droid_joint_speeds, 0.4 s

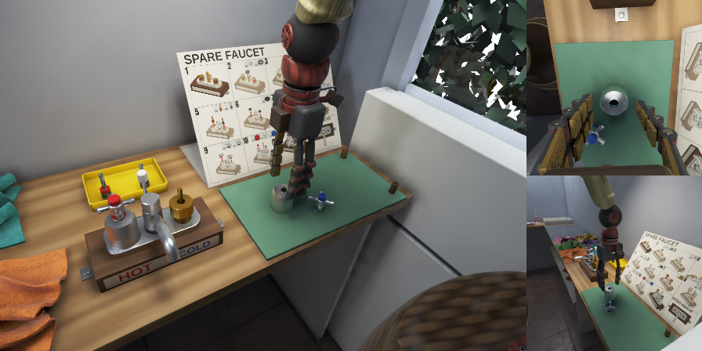R joints -9 20 42 93 0 24 -102, 534 80 948, 0 0 -100, 94 35 0, 63. Torso joints 380. Camera 57 256 1350, 76 -20 -62, -19 -98 9

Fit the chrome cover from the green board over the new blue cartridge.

[-0.01, 0.11, 0.04, -0.06, -0.03, -0.10, 0.02, 0.67, 0.000]
